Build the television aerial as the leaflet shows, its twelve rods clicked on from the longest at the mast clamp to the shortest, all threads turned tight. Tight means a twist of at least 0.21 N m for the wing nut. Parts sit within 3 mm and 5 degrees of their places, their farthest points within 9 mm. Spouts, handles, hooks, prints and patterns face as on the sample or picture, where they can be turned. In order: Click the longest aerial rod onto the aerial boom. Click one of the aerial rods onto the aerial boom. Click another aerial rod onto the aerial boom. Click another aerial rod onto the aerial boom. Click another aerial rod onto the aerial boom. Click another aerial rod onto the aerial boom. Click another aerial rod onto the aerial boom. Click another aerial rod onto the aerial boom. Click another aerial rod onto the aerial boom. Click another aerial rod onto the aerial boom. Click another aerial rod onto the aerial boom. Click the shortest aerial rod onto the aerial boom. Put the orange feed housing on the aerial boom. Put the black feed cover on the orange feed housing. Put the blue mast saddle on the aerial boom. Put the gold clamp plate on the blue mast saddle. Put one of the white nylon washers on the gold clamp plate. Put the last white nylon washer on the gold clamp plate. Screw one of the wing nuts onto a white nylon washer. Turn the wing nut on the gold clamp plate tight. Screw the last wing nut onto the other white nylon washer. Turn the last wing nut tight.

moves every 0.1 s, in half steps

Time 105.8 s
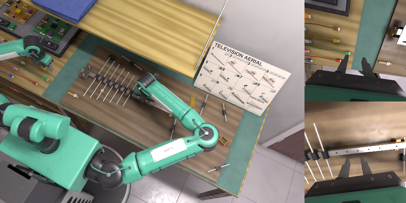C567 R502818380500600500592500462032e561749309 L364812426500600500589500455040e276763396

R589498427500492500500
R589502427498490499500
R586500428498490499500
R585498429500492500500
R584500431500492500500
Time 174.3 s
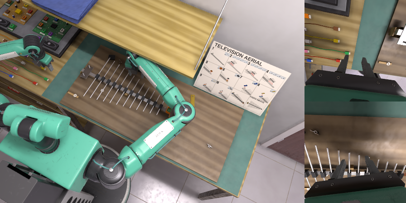C567 R485815422500600500597500475058e539770347 L364812426500600500589500455040e276763396

R428498574502490501500
R428498574503490499500
R426498576503492499500
R426498576502492501500
R429498575502490501500
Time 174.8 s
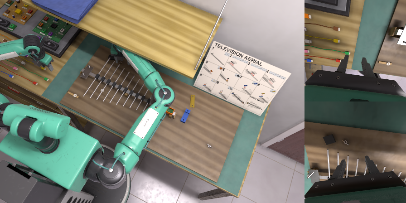C567 R465815443500600499599500484058e516768365 L364812426500600500589500455040e276763396

R429498575503490499500
R430502573501490498500
R442516560501492498500
R458530544503494499500
R479532524
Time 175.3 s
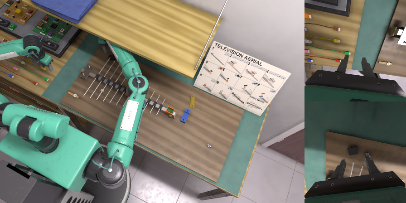C567 R448819460501600499600499492058e488767376 L363812426500600500589500455040e276763396

R494524508
R503512499502500501500
R502504497
hold
hold
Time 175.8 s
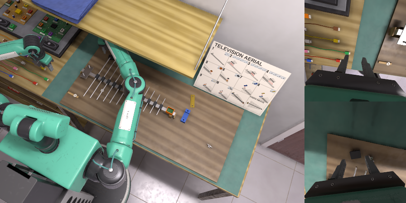C567 R447822462500600500600500492058e485769376 L364812426500600500589500455040e276763396

hold
hold
hold
R502498494
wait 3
R501504498
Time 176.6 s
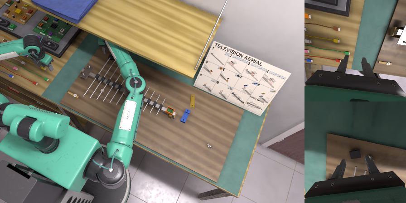C567 R447822461500600500600500492058e486769376 L364812426500600500589500455040e276763396

R502514497
R502528497
R502538497
R502538497500502500500
R501530496
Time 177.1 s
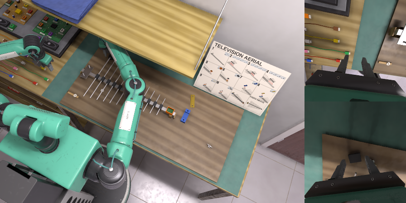C567 R448830461500600500600500492058e486773376 L364812426500600500589500455040e276763396

R501520496
R501512496
hold
hold
R501498498502500501471
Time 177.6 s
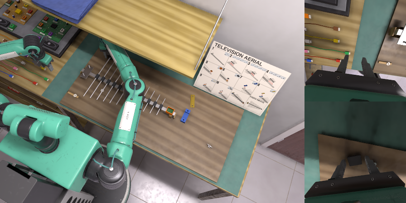C567 R448834461500600500600500491058e485775376 L364812426500600500589500455040e276763396

hold
R501498496500500500500
hold
hold
hold
R501486498
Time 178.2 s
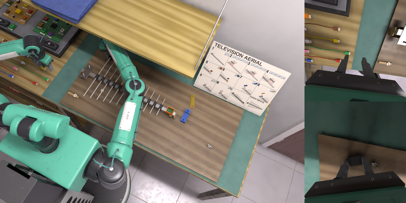C567 R448834461500600500600500491039e486775376 L364812426500600500589500455040e276763396

R501472498
R501446496
R503428492
R519422479498502499500
R537432460497504501500
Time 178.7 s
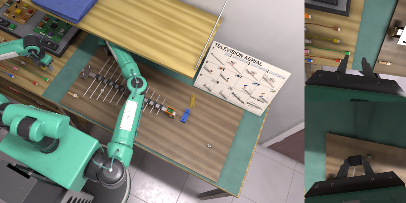C567 R449820460501600500600499491039e489768376 L364812426500600500589500455040e276763396

R560458437494508501500
R573484422493510500500
R578498415491510499500
R577500412491510499500
R579500413491510499500
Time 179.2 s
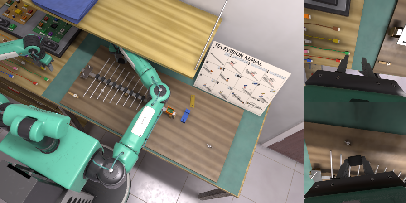C567 R467815441501600495599498483039e516767365 L364812426500600500589500455040e276763396

R580500414494510498500
R579500413494510498500
R579500413491510499500
R579500413491510499500
R580500414492510497500
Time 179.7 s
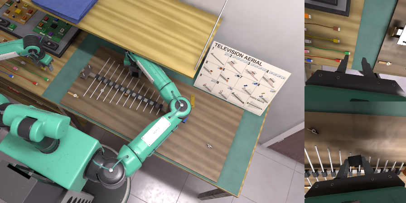C567 R488815419502599489596496474039e538768348 L364812426500600500589500455040e276763396

R580500414492510497500e564478425 Le502502504
R578500415491510499500e559470424
R578496415494510498500
R579498413492510497500
R579498416492510497500
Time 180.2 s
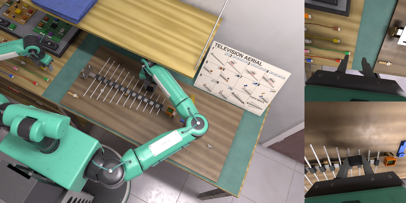C567 R508815397503599483594491466039e554764326 L364812426500600500589500455040e276763396

R578500418492510497500
R574498420494508498500
R567498427494508498500
R557498437495508497500
R549498446495506497500
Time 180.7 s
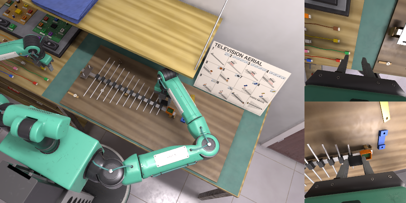C567 R527815377503597478590488459039e563764305 L364812426500600500589500455040e276763396

R539500457497504498500
R530502467498504499500
R519506479
R508506488
R502504494498500499500
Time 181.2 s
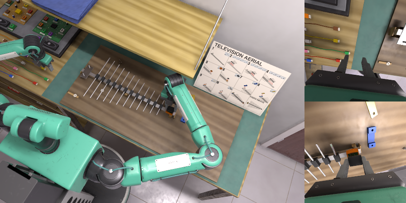C567 R534816370504597476589486457039e565765296 L364812426500600500589500455040e276763396

hold
hold
hold
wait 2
R497498501
hold
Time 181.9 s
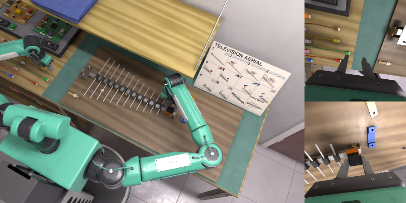C567 R534816370504597475589485457039e565765297 L364812426500600500589500455040e276763396

hold
hold
R500510500502500501500
R499518502
R497516508
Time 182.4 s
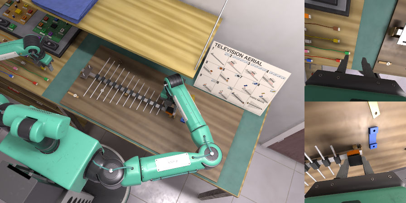C567 R534819371503597476589486457039e565766297 L364812426500600500589500455040e276763396

R497506512503500499500
R497502508513500502500
R497502501527500504500
R497504493534500507500
R498506492533500505500
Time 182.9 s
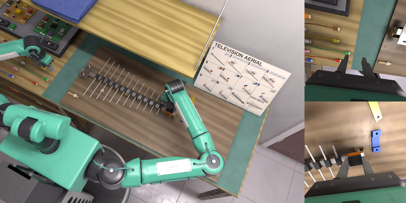C567 R534820371501600494589496455039e566767290 L364812426500600500589500455040e276763396

R499510494521500505500
R501520498509500501500e501498484
R500526500e500500500
R500534500 Le502496504
hold
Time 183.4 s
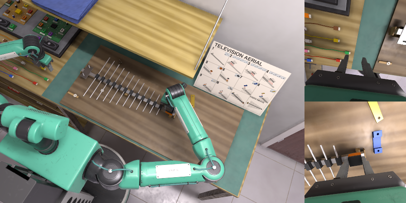C567 R533820371501600501589500455039e566766284 L364812425500600500589500455040e276763396

hold
R500520500
R501506498
R501498498
R499490497
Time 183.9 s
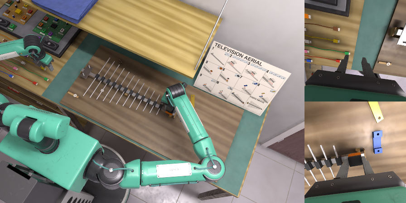C567 R534820371500600500589500455039e566766284 L364813426500600500589500455040e276763396

hold
hold
R498494499
hold
hold
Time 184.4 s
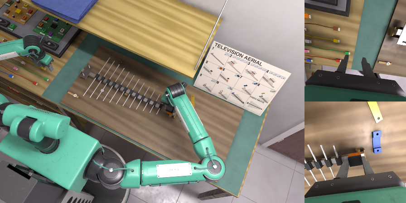C567 R534819371500600500589500455039e566766284 L364812426500600500589500455040e276763396

R499502497
R499506497502500501515
R499506497
hold
hold
R500498500
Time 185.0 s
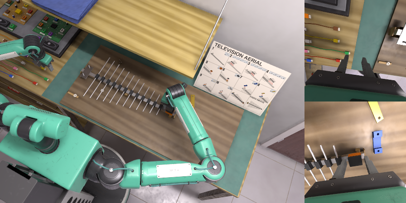C567 R534820371500600501589500455054e566766284 L364812426500600500589500455040e276762396

R501490498
R505480496
R526476494
R550478491500500500492
R575488486
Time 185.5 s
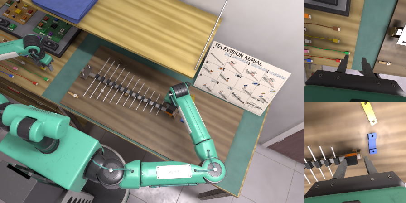C567 R539816370500600501589500455045e566765281 L364812426500600500589500455040e276762396

R587498482
R579516484
R558528489
R533530494
R512522496
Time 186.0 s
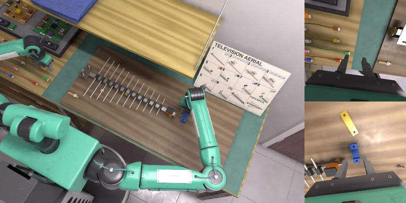C567 R557821367500600500589501455046e566766275 L364812426500600500589500455040e276762396

R502512497
R499502497
hold
hold
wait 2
R498508499
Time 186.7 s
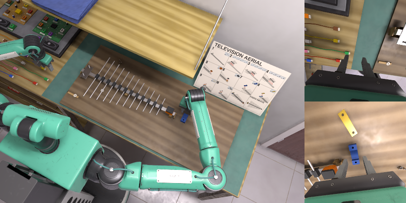C567 R557822367500600501589500455046e566767274 L364812426500600500589500455040e276762396

R497518501
R496536499
R496548499
R497548498
R498540499500500500500
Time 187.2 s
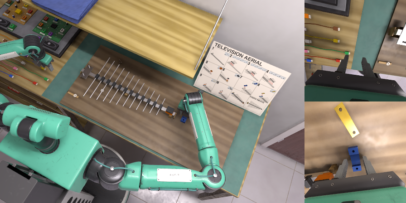C567 R556833367500600500589500455046e566770275 L364812426500600500589500455040e276763396

R498526499
R498516499
hold
hold
hold
R499502497500500500471
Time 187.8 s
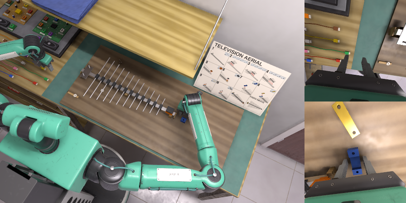C567 R556836368500600500589500455046e566771276 L364812426500600500589500455040e276762396

hold
hold
R501502498
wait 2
R501490498
R501476498
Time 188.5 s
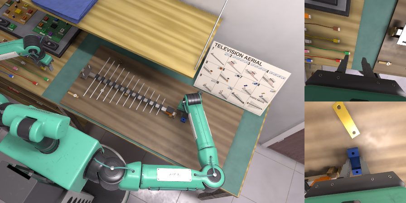C567 R556835368500600500589500455027e566771276 L364812426500600500589500455040e276763396

R498448499
R494426498
R476414503e502474511
R450416509e502472526
R423442517 Le502498504
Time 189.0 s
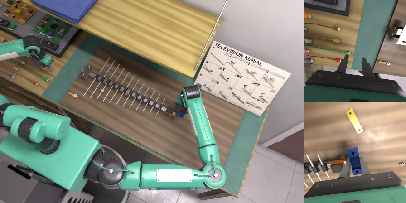C567 R549816369501600501589500455027e566765277 L364812426500600500589500455040e276763396

R403470521
R393490521499500502500
R390496522
R390496522
R390496522
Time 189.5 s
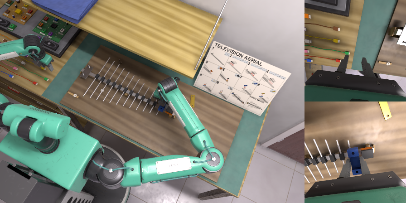C567 R521814375500600500589500455027e565764292 L364812426500600500589500455040e276763396

R393496526500500500500
R393496529
R394496531
R395498533e465496597
R396498535e459492598
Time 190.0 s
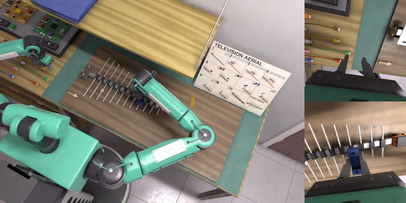C567 R492813384500600500589500455027e559765316 L364812426500600500589500455040e276762396

R396496538
R399496542
R400496543
R402498544
R404498548
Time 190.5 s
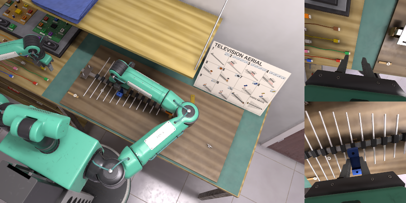C567 R465813396500600499589500455027e544764342 L364812426500600500589500455040e276763396

R405496551
R405498554
R407498558
R409498559
R412498561
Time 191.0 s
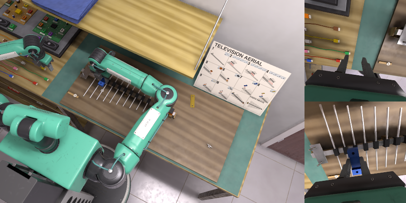C567 R440813412500600499589500455027e521764362 L364812426500600500589500455040e276763396

R415498561503500499500
R420498559
R426498556
R436500548
R447502539
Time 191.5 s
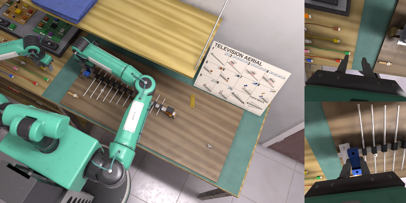C567 R420813427500600500589500455027e498763373 L364812426500600500589500455040e276763396

R460504531
R473508522
R485510511
R496510502
hold
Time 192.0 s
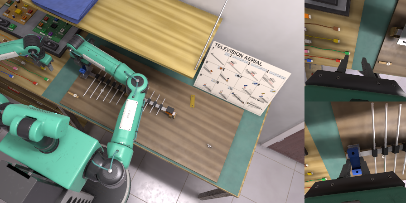C567 R414816431500600500589500455027e489764376 L364812426500600500589500455040e276763396

R501500498
hold
hold
R499502494
R500506493
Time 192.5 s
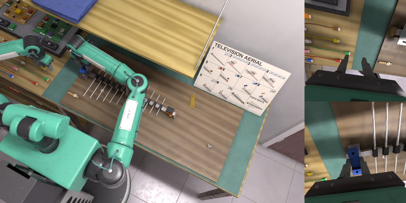C567 R414816431500600500589500455027e489764376 L364812426500600500589500455040e276763396

R500510493
R501510496
R499506497
hold
hold
R499506497
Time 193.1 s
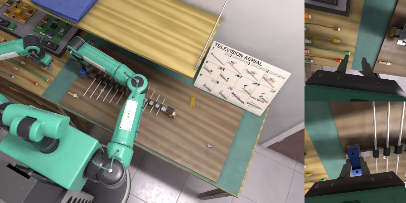C567 R414818431500600500589500455027e489765376 L364812426500600500589500455040e276763396

R501516498
R502526497
R502528497
R499522497
R499514497500500500513
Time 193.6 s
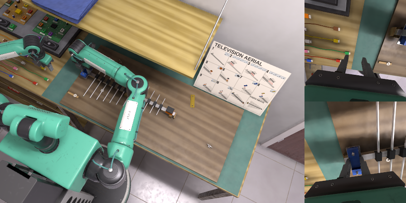C567 R414824431500600500589500455027e489768376 L364812426500600500589500455040e276763396

hold
hold
hold
R501498498
R501488498
R505476496
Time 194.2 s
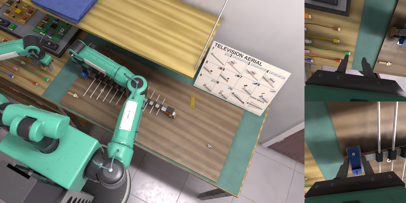C567 R414825431500600500589500455040e489769376 L364812426500600500589500455040e276763396

R526462491502498501500
R549454485
R578462478500496500500
R600476471498494499500
R610488471500492500500
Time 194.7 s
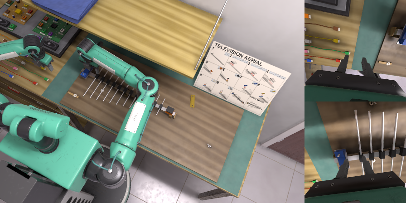C567 R429816427500600500591500458040e504764371 L364812426500600500589500455040e276763396

R608494470500492500500
R608498470499494502500
R608498470499494502500
R609498468500492500500
R609498468498492499500
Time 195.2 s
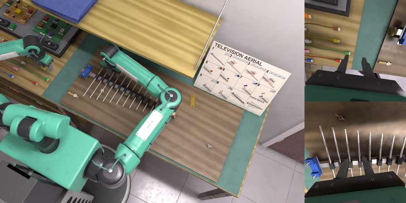C567 R458815419499600501593501464040e528764357 L364812426500600500589500455040e276763396

R609498468498494499500
R608498470500494500500
R608498470500492500500
R608498470500492500500
R608500470500494500500
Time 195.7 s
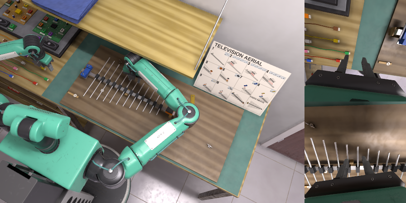C567 R487815412500600500595501470040e546765339 L364812426500600500589500455040e276763396

R611500469500494500500
R611498469498494499500
R608498470498494499500
R608500470500492500500
R608500470500492500500e530498435
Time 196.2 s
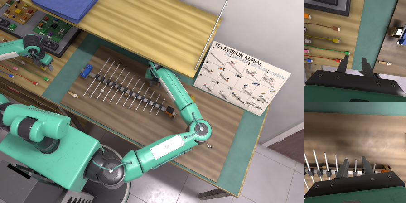C567 R516815404500600500597500476040e557765321 L364812426500600500589500455040e276763396

R609498468500494500500e526496438
R608498470501494498500e521494444
R608500470501494498500
R610500471500494500500
R608502470500492500500
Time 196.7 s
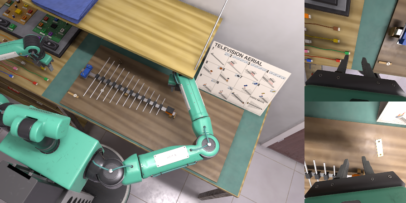C567 R545816396500600500598500482040e563764305 L364812426500600500589500455040e276763396

R604508472500492500500
R592516476500494500500
R575524479501496498500
R546526486
R520520492
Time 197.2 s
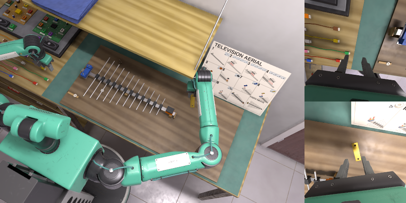C567 R567821391500600500599500487040e565766298 L364812426500600500589500455040e276763396

R505512496
hold
hold
hold
R498506499500498500500
R500518500
